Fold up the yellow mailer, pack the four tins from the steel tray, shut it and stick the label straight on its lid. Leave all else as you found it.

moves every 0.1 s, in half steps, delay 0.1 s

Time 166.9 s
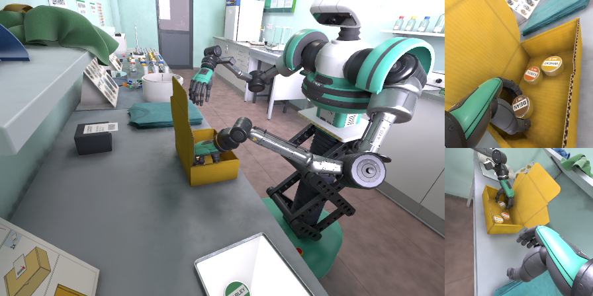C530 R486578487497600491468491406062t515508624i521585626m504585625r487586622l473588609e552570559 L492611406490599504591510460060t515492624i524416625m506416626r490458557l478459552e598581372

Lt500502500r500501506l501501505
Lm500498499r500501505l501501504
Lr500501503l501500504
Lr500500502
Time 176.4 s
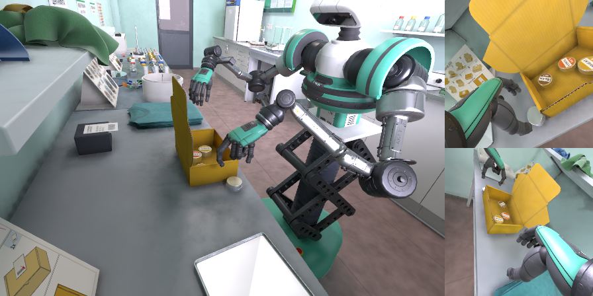C530 R486578487497600491468491406062t515508624i521585626m504585625r487586622l473588609e552570559 L518592392493600498594507534073t515498624i524410625m507409626r490460566l479461560e613582365

hold
hold
L500504500
L502522498t500495500i500505500m500505500
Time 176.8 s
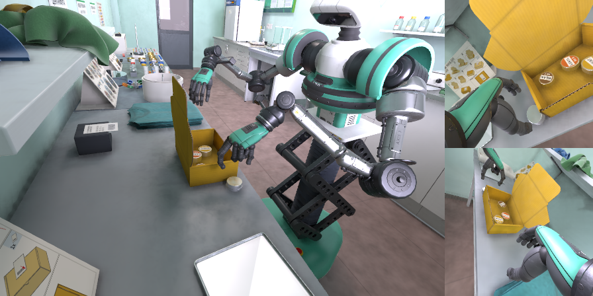C530 R486578487497600491468491406062t515508624i521585626m504585625r487586622l473588609e552570559 L518593391493600498593507536073t515498624i524410625m507409626r490460566l479461560e613582366

L502544498
L502558498t500495500i500505500m500505500
L502562498t500496500i500505500m500505500
L500554500t499496500i500505500m500505500
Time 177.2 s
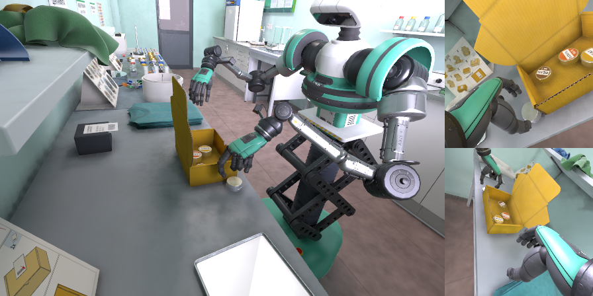C530 R486578487497600491468491406062t515508624i521585626m504585625r487586622l473588609e552570559 L518602391493600498593507536062t516492624i524415625m506415626r490460566l479461560e617584366

L500544500t499496500i500505500m500505500
L500530500t500496500i500505500m500505500
L500520500t500496500i500505500m500505500
Lt500496500i500505500m500506500
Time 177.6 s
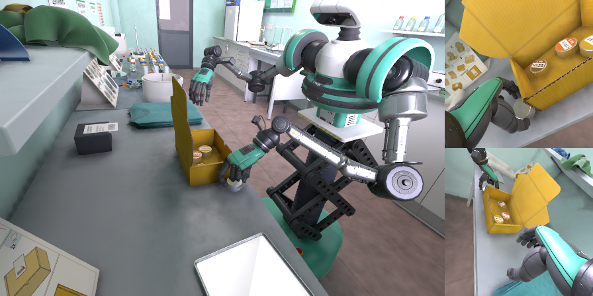C530 R486578487497600491468491406062t515508624i521585626m504585625r487586622l473588609e552570559 L518610391493600498593507536051t515488624i524422625m506421626r490460566l479461560e620585367

L500502500t500496500i500505500m500506500
Lt500501500i500501500m500502500
Lt501491499i500503499m500503498r500500499l500500499
Lt501482497i499507498m500507497r500500497l500500497
Lt502475495i499511498m499510497
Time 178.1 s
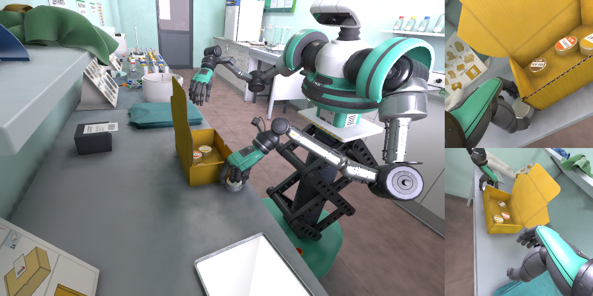C530 R486578487497600491468491406062t515508624i521585626m504585625r487586622l473588609e552570559 L518611391493600498593507536046t515486624i524425625m506425625r490460566l479461560e621585368

Lr500500497l501500497
Lt501476495i499512498m500512497r500500497
Li499513498r500500497l501499498
Lr500500497l500500498
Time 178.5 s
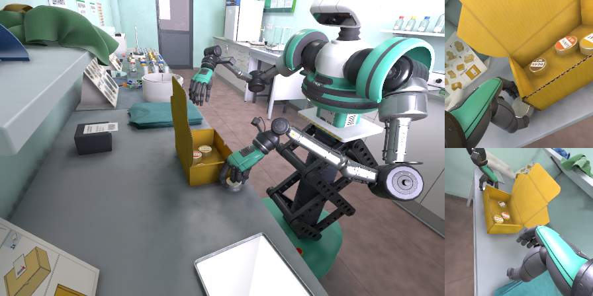C530 R486578487497600491468491406062t515508624i521585626m504585625r487586622l473588609e552570559 L518611391493600498593507536043t515484624i524425625m506426625r490460562l479461556e621585368

hold
Lr500499497l500500498
L502496500
L503472492
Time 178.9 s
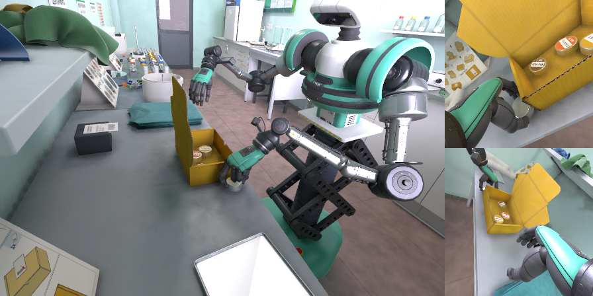C530 R486578487497600491468491406062t515508624i521585626m504585625r487586622l473588609e552570559 L518611391493600498593507536043t515484624i524426625m507426625r490460558l479460553e621585368

L502446486r500499499l500499499
L497428488500506500500
L495424493500512500500
L490424497498522502500r499499499l500499499e477474473
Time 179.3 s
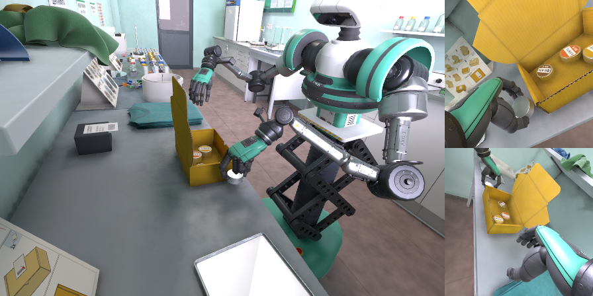C530 R486578487497600491468491406062t515508624i521585626m504585625r487586622l473588609e552570559 L518600389493600498594508533043t515484624i524426625m507426625r490459557l478459552e619583366

L488432499498530502500
L488452501500534502500
L487474507502534502500
L482484518502542502500
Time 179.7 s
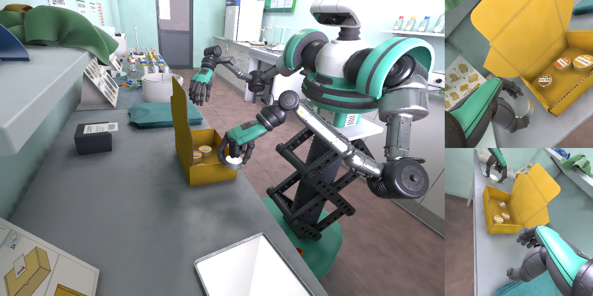C530 R486578487497600491468491406062t515508624i521585626m504585625r487586622l473588609e552570559 L516588389491600499599509513043t515484624i524426625m507426625r490458556l478458551e615578361

L476486529500552502500
L471488539500558502500t503476495r500499500
L468494547502560502500
L465498560502560500500
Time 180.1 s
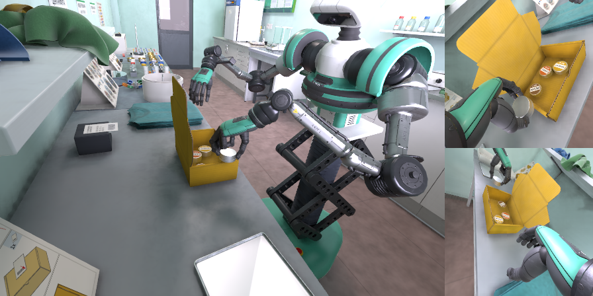C530 R486578487497600491468491406062t515508624i521585626m504585625r487586622l473588609e552570559 L511586396490600502597510477043t515484624i524426625m507426625r490457556l478458551e611575359

L461504570500558500500
L463510572500554500500
L470518567502548500500
L480530548502538500500
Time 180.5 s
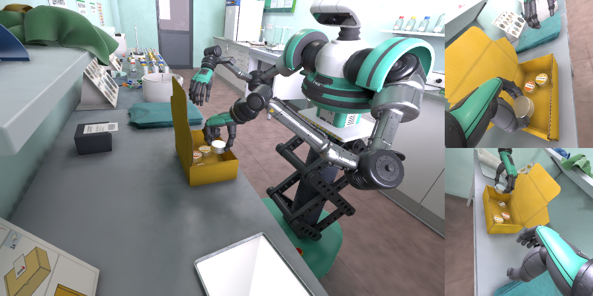C530 R486578487497600491468491406062t515508624i521585626m504585625r487586622l473588609e552570559 L503587409492600506580510441043t516484624i524426625m507426625r490457556l478458551e599574363

L488542529502530502500
L494558515500522502500
L497568510500516500500
L500566504
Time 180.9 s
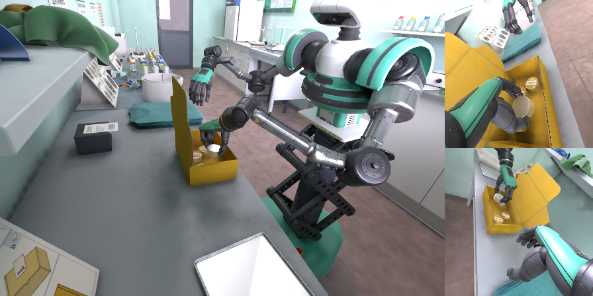C530 R486578487497600491468491406062t515508624i521585626m504585625r487586622l473588609e552570559 L501597415493599508567510426043t516484624i524426625m507426625r490457556l478458551e594575367

L500554502
L500546500
L500540500
L502526500
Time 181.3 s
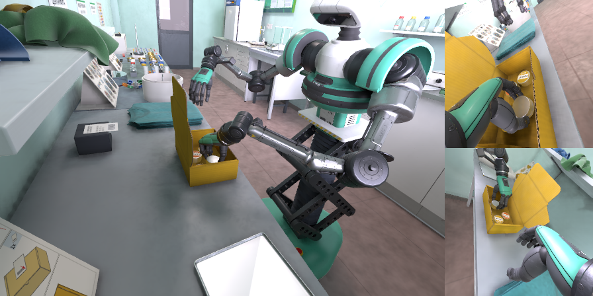C530 R486578487497600491468491406062t515508624i521585626m504585625r487586622l473588609e552570559 L501608415494599508565510425043t516484624i524426625m507426625r490457556l478458551e596578369

hold
hold
hold
R495496495499508488500 L500502500t501488499i499506499m500506499
R489490491497514475500 Lt501500500i500501500m500501500
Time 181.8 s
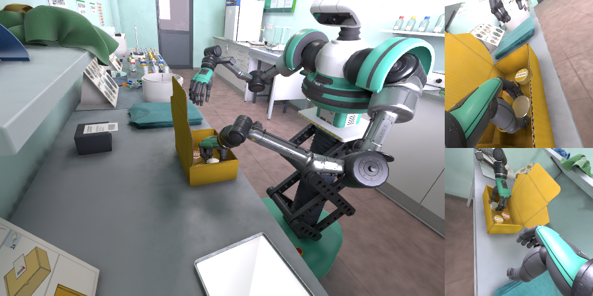C530 R486578487497600491468491406062t515508624i521585626m504585625r487586622l473588609e552570559 L501610416493599508565510425043t515484624i524426625m507426625r490457556l478458551e597579369

R483486488496520467500 Lt500501500i500499500m500499500
R482488486496522465500 Lt500501500i500498500m500498500
R482488486496522463500 Lt500501500i500498500m500498500
R482486486497522461500 L502494498t500502500i500497500m500498500
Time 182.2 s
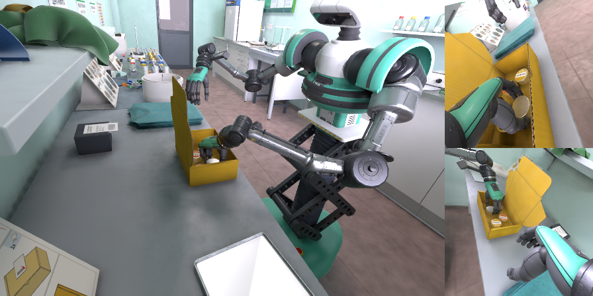C530 R484576484517598488455497411062t515508624i521585626m504585625r487586622l473588609e546568554 L501610416493599508565510425047t515487624i525424626m507424626r490457556l478458551e597579369

R482486486497524461500 L502460498t500507500i500491500m500491500r500501502l501502502
R482488486497526459500 L502422496502498502500t500512500i499487500m500486500r500502506l501502503
R482488486497526459500 L507394493502496502500t500508500r500501505l501502506
R482488486495526459500 L516388484502490502500
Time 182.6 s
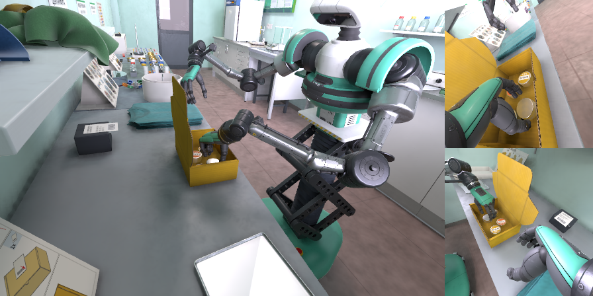C530 R481573481541589481442510419062t515508624i521585626m504585625r487586622l473588609e539566547 L501603415493599508566511425064t515494624i524414626m507415626r490459559l479460553e596577368

R484488486495526459500 L530390465505480507500r500500502l500500503
R484488486495524459500 L544404453511470511500r500500502l500500502
R484488486497524459500 L555448462516464518500r500500502l500500502
R486488486497524461500 L554498486519464524500r500500502
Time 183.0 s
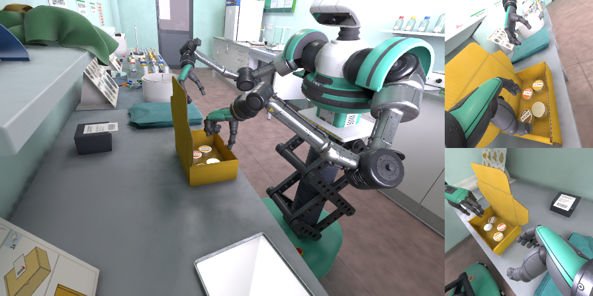C530 R478571478561573470434526430062t515508624i521585626m504585625r487586622l473588609e534564541 L506581409486599511574517435073t515497624i524410626m507409626r490459563l479461558e600573361

R487490488496524463500 L539546529521474529500
R487492490496522465500 L521572561520486531500r500501501
R487492492498520468500 L507580577517494528500r500501501
R487494490497518471500 L502572571513496522500
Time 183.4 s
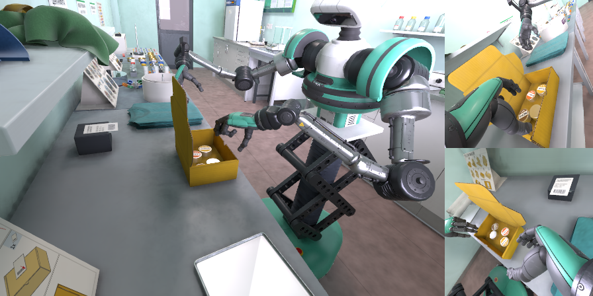C530 R475568475572554457432543440062t515508624i521585626m504585625r487586622l473588609e531562536 L513586413466592520579540454073t515497624i524410626m507409626r490459565l478461559e621581363

R493494493498512482500 L499544544507498513500
hold
L500500500500500502500
L502500500
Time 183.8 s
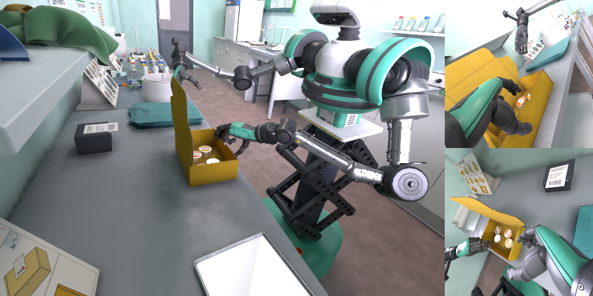C530 R474566473575543450434552445062t515508624i521585626m504585625r487586622l473588609e530561534 L513596423456586524575550458073t515497624i524410626m507409626r490460566l478461559e628587370

hold
Li500499500
R500500500 Lt516490501i501491498m500496500r500500502
Lt543469495i502474492m499486500r500502515l501502505
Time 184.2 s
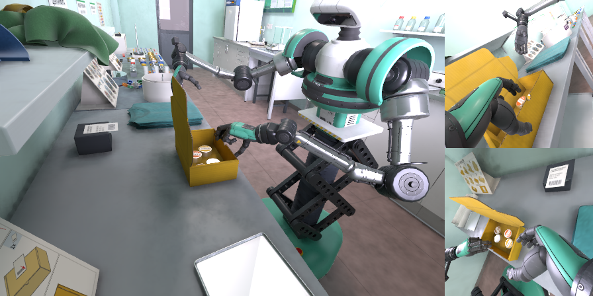C530 R474566473575543450434552445062t515508624i521585626m504585625r487586622l473588609e530561534 L513596423456586524575551458073t515497624i524409626m507409626r490460566l478461559e628587370

Lt554444479i502465486m499461493r497477546l497493529
Lt536428461i501466481m498452484r493425547l487458544
Lt495428455i501474480m498464483r493397510l477425523
Lt484456471i501485486m499483488l484430496
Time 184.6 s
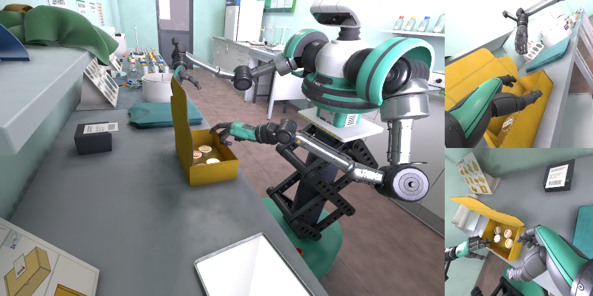C530 R474566473575543450434552445062t515508624i521585626m504585625r487586622l473588609e530561534 L513596423456586524575551458056t576442604i526372611m506369619r487433616l474451593e628587370

Lt484481488i501492492m500491492l496463485
Lt491495498i500497497m500493494r500492492l501489492
Ri500501499 Lm500495495l501494494
Rt516506501i500509499m499504501r500501500 Ll501495495
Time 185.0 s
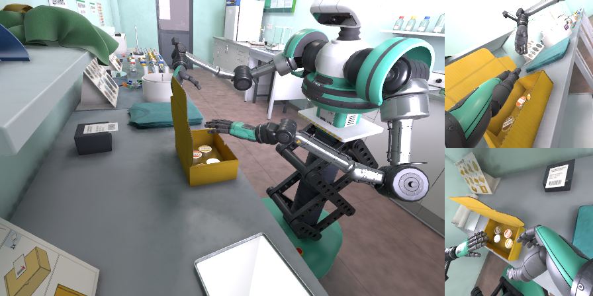C530 R474566473575543450434551445062t515508624i521585626m504585625r487586622l473588609e530561534 L513596423456586524575551458030t558397575i527356597m505349604r482356599l459382590e628587370

Rt543531494i502526494m499519501r500510500l499503499
Rt553555477i504542484m500542494r498532495l495511496
Rt535570460i505544475m501551485r497541488l491525486
Rt500566456i503526482m501539482r496542478l490529479
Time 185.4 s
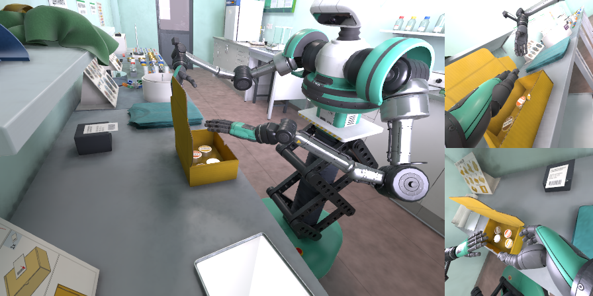C530 R474566473575543450434552445059t559537618i523613619m504609626r487601621l471592608e530561534 L513596423456586524575551458030t555396575i527356597m504347602r482355597l460377585e628587370

Rt483542471i501510491m500519487r497526482l493520484
Rt482518489i501506494m500510491l497508492
Rt491505499m500507493r499505495l499503496
R500500500t497502500l499502497 L500502500
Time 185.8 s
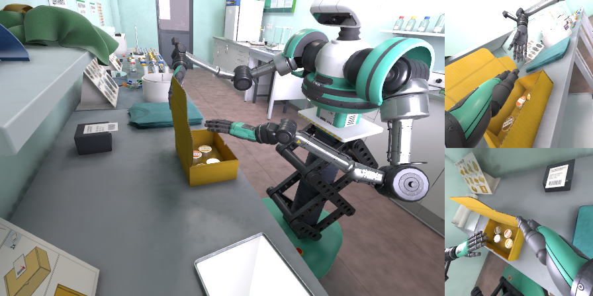C530 R474566473575543450434551445028t559602575i526641600m504649607r483643600l461621588e530561534 L513596423456586524575551458030t555396575i527356597m504347602r482355597l460377585e628587370

R494500497r500501499 L500522500e507506507
R489500495 L500542500e513506510
R487498494 L502558500e515504508
R487498494 L502560500e513502506
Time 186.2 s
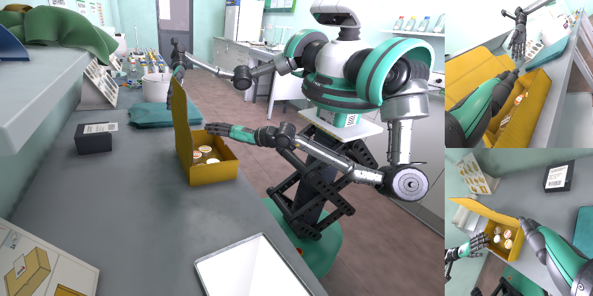C530 R473567473575543450434552445030t556604575i527644597m504653602r482645597l460623585e529560533 L513600423456586525575551458030t555396575i527356597m504347602r482355597l460377585e629588371

R487500494 L502560500e510502503
R487500494 L500552500e508502503
R490498497 L500534500e504502502
hold
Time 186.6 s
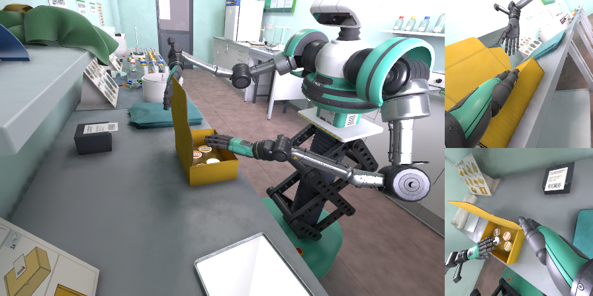C530 R470566472575543450434552445030t556604575i527644597m504653602r482645597l460623585e527558531 L513612423456586524575551458030t555396575i527356597m504347602r482355597l460377585e631588372

hold
hold
L500500500
L500510500
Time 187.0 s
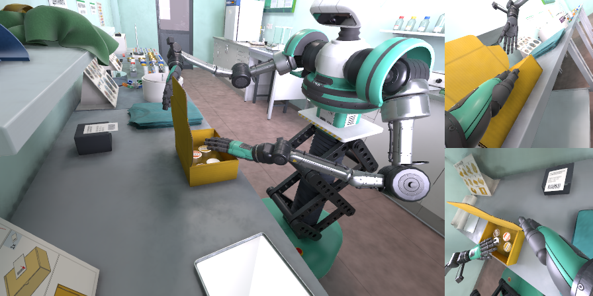C530 R469566471575543450434551445030t556604575i527644597m504653602r482645597l460623585e527558531 L513614423455586524575551458030t555396575i527356597m504347602r482355597l460377585e631589372

L500522500
L502524500
L502524500
hold
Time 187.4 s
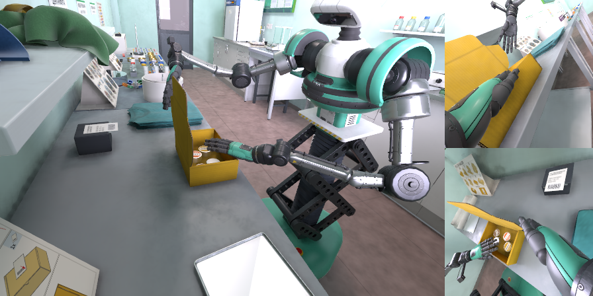C530 R470566472575543450434551445030t556604575i527644597m504653602r482645597l460623585e527558531 L513615423455586523575551458030t555396575i527356597m504347602r482355597l460377585e631589373

hold
hold
hold
R507502479
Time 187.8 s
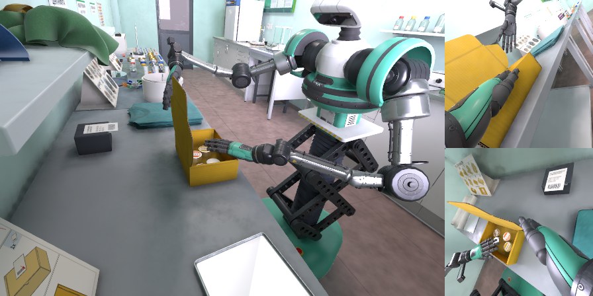C530 R469566472575543450434551445030t556604575i527644597m504653602r482645597l460623585e527558531 L513615423455587522575550457030t555396575i527356596m504347602r482355597l460377585e631589373

R515506459
R520508452
R519506460
R517504476
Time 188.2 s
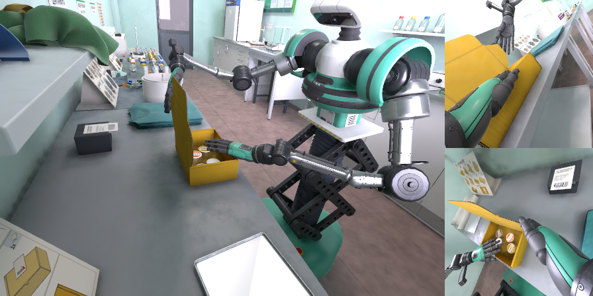C530 R473567465575544450434551445030t556604575i527644597m504653602r482645597l460623585e528560529 L513615422455587522575550457030t555396575i527356596m504347602r482355597l460377585e631589373

R519504492498502500500 Li500501501
R536502504496504500500
R553502510494508499500i500501499
R564504502494510501500
